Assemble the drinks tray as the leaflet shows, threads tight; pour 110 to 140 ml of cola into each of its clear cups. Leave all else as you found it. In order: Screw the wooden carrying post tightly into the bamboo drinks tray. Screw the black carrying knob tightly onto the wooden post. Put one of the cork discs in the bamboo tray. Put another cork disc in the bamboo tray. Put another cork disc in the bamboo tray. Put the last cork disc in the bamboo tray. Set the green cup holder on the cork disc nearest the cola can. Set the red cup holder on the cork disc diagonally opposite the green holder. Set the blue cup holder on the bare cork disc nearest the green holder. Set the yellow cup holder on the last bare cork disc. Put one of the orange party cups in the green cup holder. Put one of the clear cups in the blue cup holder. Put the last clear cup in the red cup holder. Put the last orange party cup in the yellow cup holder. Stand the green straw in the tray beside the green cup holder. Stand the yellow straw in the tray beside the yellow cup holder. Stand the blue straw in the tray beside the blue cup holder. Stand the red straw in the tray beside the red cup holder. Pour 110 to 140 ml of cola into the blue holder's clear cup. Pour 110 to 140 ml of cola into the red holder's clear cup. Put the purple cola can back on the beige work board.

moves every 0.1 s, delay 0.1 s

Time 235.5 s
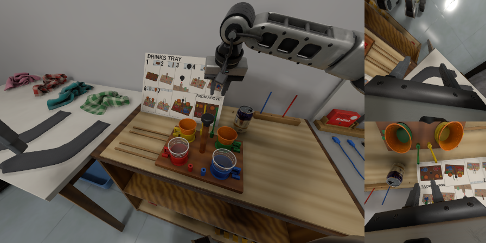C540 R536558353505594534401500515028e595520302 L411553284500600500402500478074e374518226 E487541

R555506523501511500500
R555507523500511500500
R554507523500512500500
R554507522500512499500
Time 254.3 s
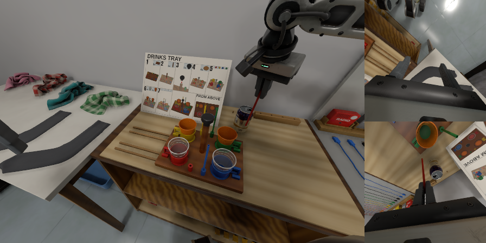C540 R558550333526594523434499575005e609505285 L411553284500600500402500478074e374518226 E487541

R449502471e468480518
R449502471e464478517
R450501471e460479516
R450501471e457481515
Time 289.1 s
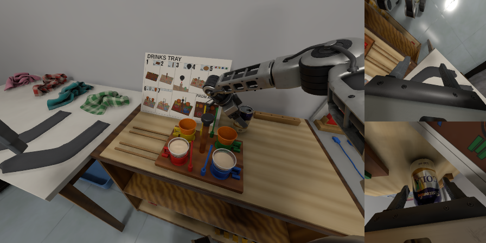C540 R567591358570571497504499600086e573521312 L411553284500600500402500478074e374518226 E487541

R477473502500492504500
R483468503499483507500
R488460504498475510500
R492457504496470513500
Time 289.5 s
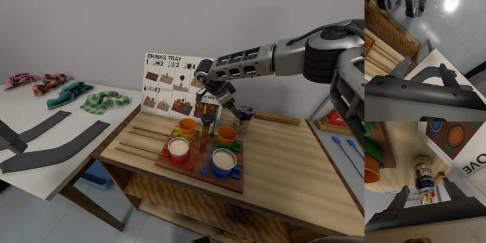C540 R557578359566575506491500600086e572513310 L411553284500600500402500478074e374518226 E487541

R494459502495467514500
R496462495493465513500
R498466487491465512500
R499475477489465511500
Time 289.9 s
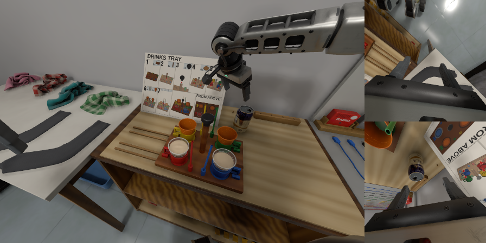C540 R554560359541587527444500583086e589504301 L411553284500600500402500478074e374518226 E487541

R500484468488465510500e537505473
R502493462487465508500e533508474
R503499458486465506500
R504501455485465504500
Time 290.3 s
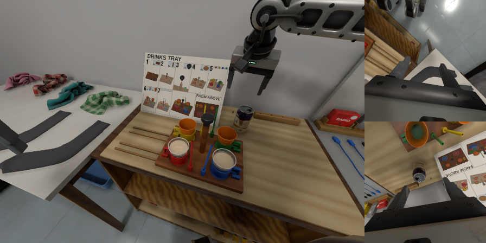C540 R554552346512596526410500543086e605506289 L411553284500600500402500478074e374518226 E487541

R506501452485466502500
R506501454486471500500
R506501459489477499500
R505501470492485498500
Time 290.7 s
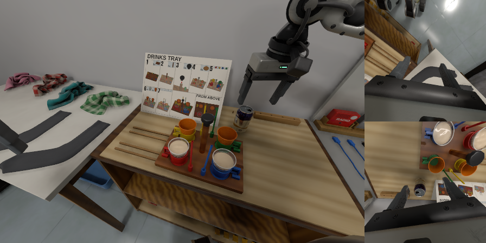C540 R556552326499600508400499494086e614512281 L411553284500600500402500478074e374518226 E487541

R504501480495492499500
R502501490497496499500
hold
hold
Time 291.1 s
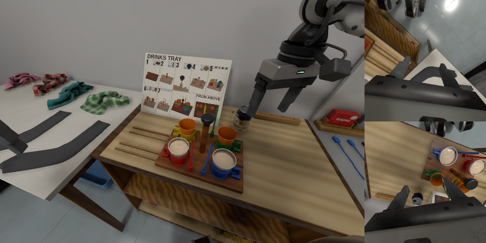C540 R558552316500600501402500478086e617514278 L411553284500600500402500478074e374518226 E487541

hold
hold
hold
hold
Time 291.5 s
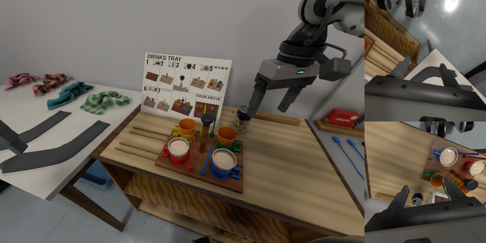C540 R558552316500600500402500478086e617514278 L411553284500600500402500478074e374518226 E487541

hold
hold
hold
hold
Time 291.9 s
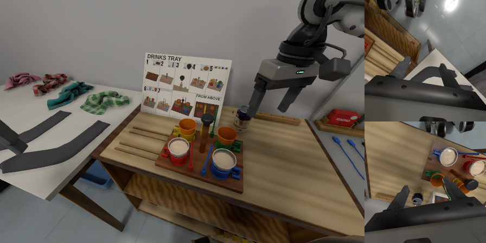C540 R558552316500600500402500478086e617514278 L411553284500600500402500478074e374518226 E487541

hold
hold
hold
hold
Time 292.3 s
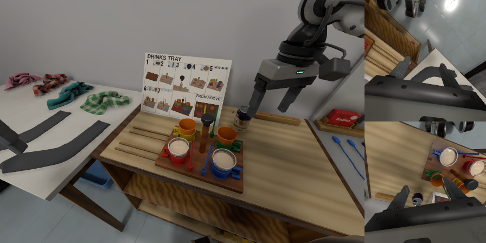C540 R558552316500600500402500478086e617514278 L411553284500600500402500478074e374518226 E487541

hold
hold
hold
hold
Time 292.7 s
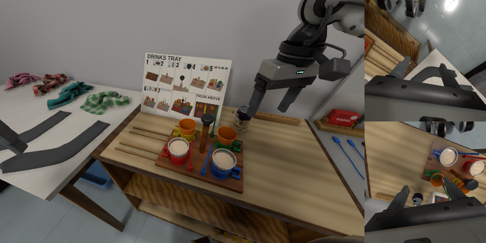C540 R558552316500600500402500478086e617514278 L411553284500600500402500478074e374518226 E487541

done
